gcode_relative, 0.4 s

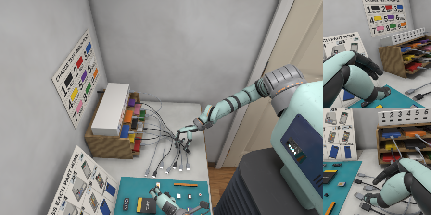R 322 -292 107, 38 65 -65, 87 -50 0, 12, tips 13 22 105, 13 57 106, 5 36 63. L 449 -99 142, 3 -72 -69, -78 42 -47, 26, tips 13 -20 104, 18 -58 105, 4 -58 105. Base. Camera 509 192 875, -14 -69 -71, -98 19 0

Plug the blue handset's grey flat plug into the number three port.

T1 G91 G1 X-1.0 Y27.6 Z-50.3 A0.3 B-0.8 C8.3 S12.6
T2 G91 G1 X0.0 Y0.0 Z0.0 A0.0 B0.0 C0.0 S26.1
